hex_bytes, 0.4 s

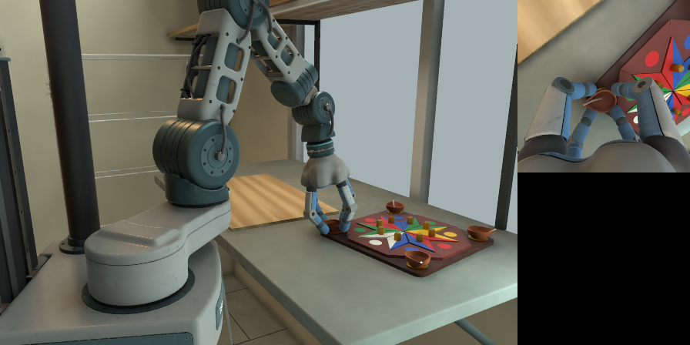R 165 338 905, 19 98 -3, 57 -13 -81, 40, tips 0 -30 157, 30 0 157, 0 29 157, -29 0 157. Base. Camera 368, 0 23 97, 100 2 0

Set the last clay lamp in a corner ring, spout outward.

8058017E6800800800BC18007B681186980D81180087481D78C80D824800800800
